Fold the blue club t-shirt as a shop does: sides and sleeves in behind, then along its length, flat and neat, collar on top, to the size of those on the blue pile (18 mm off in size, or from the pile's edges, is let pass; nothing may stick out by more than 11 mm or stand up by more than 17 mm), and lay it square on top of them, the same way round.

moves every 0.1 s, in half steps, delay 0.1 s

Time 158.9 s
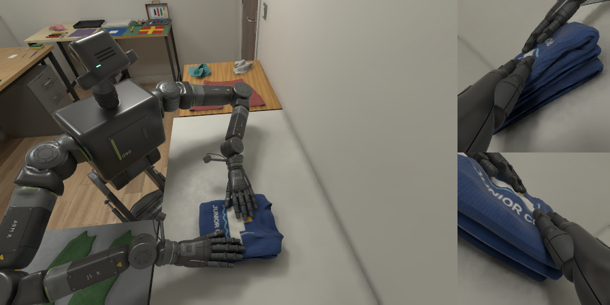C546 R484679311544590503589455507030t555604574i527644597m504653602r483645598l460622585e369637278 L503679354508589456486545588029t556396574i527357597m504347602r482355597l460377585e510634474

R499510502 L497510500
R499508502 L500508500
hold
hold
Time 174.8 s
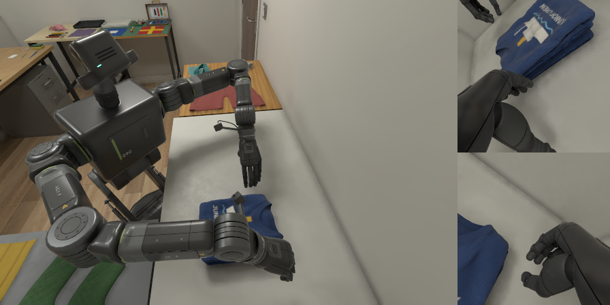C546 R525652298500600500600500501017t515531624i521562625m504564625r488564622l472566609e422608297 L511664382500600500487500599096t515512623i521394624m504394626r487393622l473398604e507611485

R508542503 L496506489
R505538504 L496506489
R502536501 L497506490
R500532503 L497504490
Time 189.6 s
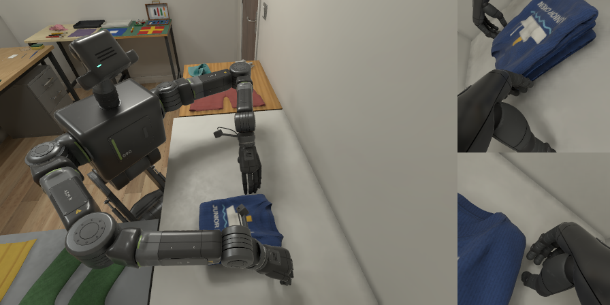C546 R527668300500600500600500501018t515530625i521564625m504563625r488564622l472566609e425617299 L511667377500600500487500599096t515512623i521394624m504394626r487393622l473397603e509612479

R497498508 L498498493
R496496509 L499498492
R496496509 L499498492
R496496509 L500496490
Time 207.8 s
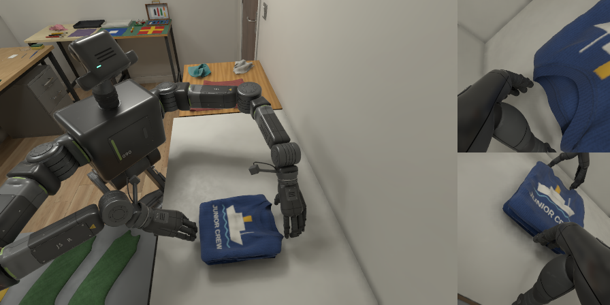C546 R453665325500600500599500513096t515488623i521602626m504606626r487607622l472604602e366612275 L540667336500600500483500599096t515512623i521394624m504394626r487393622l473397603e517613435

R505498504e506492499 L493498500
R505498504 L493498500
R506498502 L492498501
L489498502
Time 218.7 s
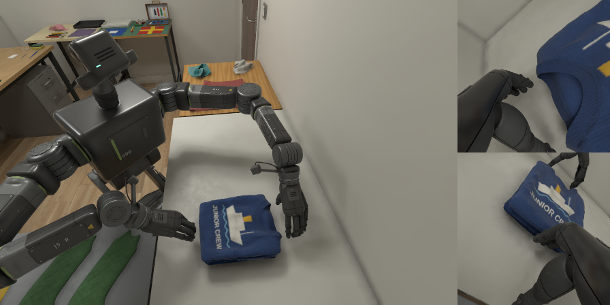C546 R452665325500600500599500513096t515488623i521602626m504606626r487607622l472604602e364611275 L542667336500600500483500599096t515512623i521394624m504394626r487393622l473397603e517614435

R497474500 L501466506496502499500
R498468499 L501462508494502501500
R500466497500500503500 L500458513496504499500e501482516
R500464497 L499456519496504499500
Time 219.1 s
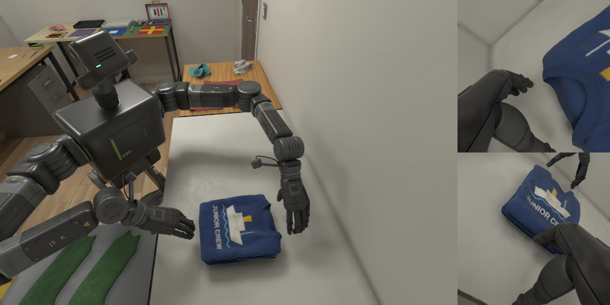C546 R452660325500600500599500513096t515488623i521602626m504606626r487607622l472604602e364609275 L542661337500600497485503599096t515512623i521394624m504394626r488393622l473397603e517612437

R501460498e499476502 L498452523493504500500
R501456496 L497452530493504500500
R502454494 L495452536493504500500
R503454492499500502500 L492458544493504500500
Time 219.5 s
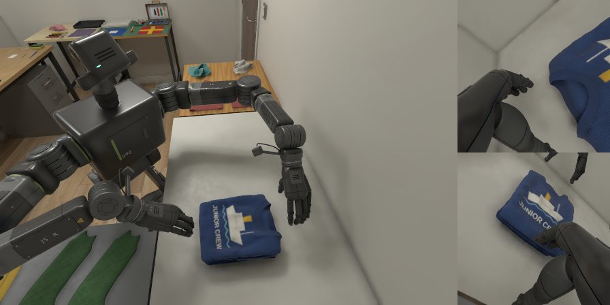C546 R452653324499600500599501513096t515488623i521602626m504606626r487607622l472604602e364605276 L542652341501600493487507599096t515512623i521394624m504394626r488393622l473397603e517609443

R506452489 L491460548493504500500
R507450488 L490464554492506501500
R508450489 L486466559492506501500
R511448486499500502500 L485472564493506500500
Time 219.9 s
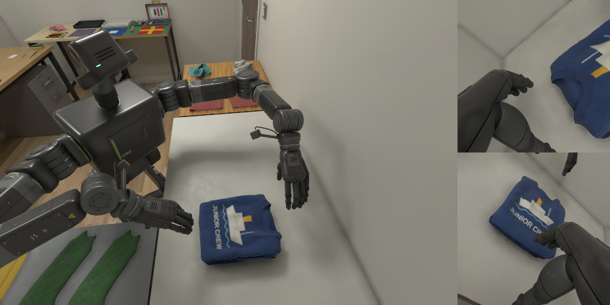C546 R453644322498600500599502513096t515488623i521602626m504606626r487607622l472604602e364602276 L541645350501599488490512599096t515512623i521394624m504394626r488393622l473397603e516608453

R512450484 L484476565491506498500
R513452482 L483484567491506498500
R514454481 L483488567492504501500
R517454480502500501500 L481490566492504501500
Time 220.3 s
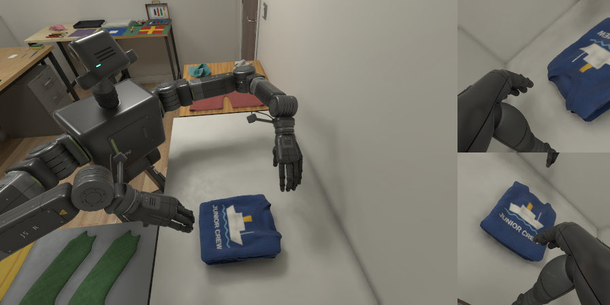C546 R456635319497600499599503513096t515488623i521602626m504606626r487607622l472604602e366598277 L538640362501598482494518598096t515512623i521394624m504394626r488393622l473397603e514610467

R517454480500500503500e515476506 L481492566492506501500
R520456480 L480496565493506500500e472506564
R520458480 L481498563493506500500
R520460480 L480498560493504500500
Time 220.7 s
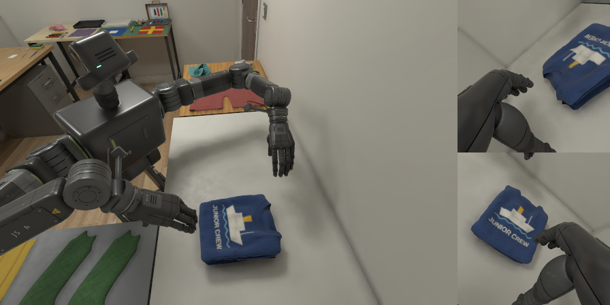C546 R459626315496600500599504513096t515488623i521602626m504606626r487607622l472604602e368594278 L535639375500597476498524597096t515512623i521394624m504394626r488393622l473397603e509612481

R520464480 L482502559493504500500
R521468481499500502500 L482504554493504500500
R520472483 L483504550493506500500
R519474484 L484504545
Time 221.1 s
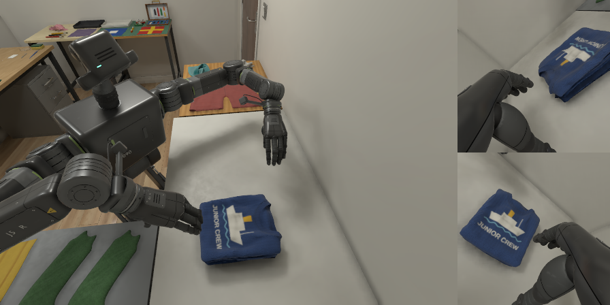C546 R464619311496600500599504513096t515488623i521602626m504606626r487607622l472604602e372592279 L531640386500596471500529596096t515512623i521394624m504394626r488393622l473397603e502614492

R519476484 L483504543496504499500
R518478486 L484504538496504499500
R516482489500500500500 L485504534494504501500
R512486491 L490502527
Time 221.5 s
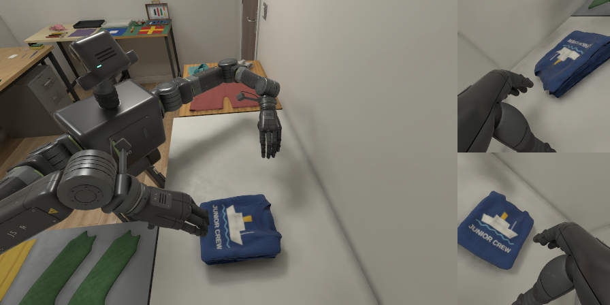C546 R469614308495600499599505513096t515488623i521602626m504606626r487607622l472604602e377590280 L528641395499594467504533594096t515512623i521394624m504394626r488393622l473397603e495615501

R510488493 L492502521497502500500
L493500512
R501496498
hold
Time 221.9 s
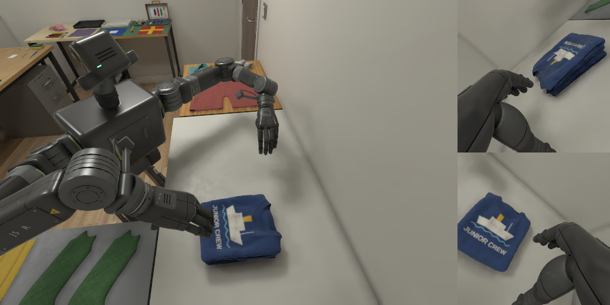C546 R471613306495600499599505513096t515488623i521602626m504606626r487607622l472604602e379589281 L527642399499594465505535594096t515512623i521394624m504394626r488393622l473397603e493616503

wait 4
R494498498
hold
hold
hold
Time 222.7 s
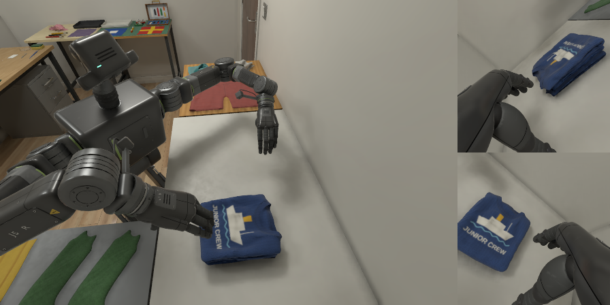C546 R470613306495600499599505513096t515488623i521602626m504606626r487607622l472604602e379589281 L527642399498594466505534594096t515512623i521394624m504394626r488393622l473397603e493616503

hold
hold
hold
hold
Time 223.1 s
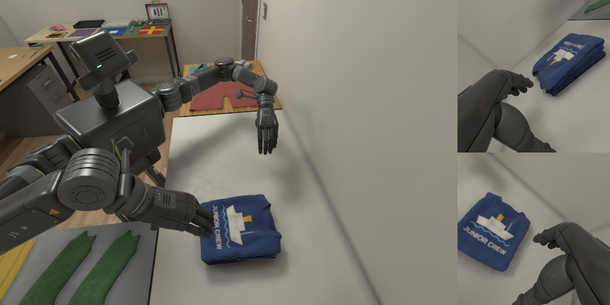C546 R470613306495600499599505513096t515488623i521602626m504606626r487607622l472604602e379589281 L527642399498594466505534594096t515512623i521394624m504394626r488393622l473397603e493616503

hold
hold
hold
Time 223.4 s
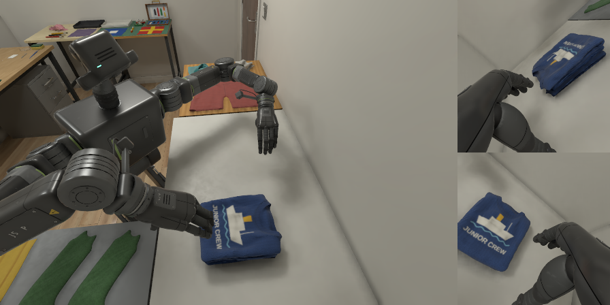C546 R470613306495600499599505513096t515488623i521602626m504606626r487607622l472604602e379589281 L527642399498594466505534594096t515512623i521394624m504394626r488393622l473397603e493616503

hold
hold
hold
hold
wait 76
done
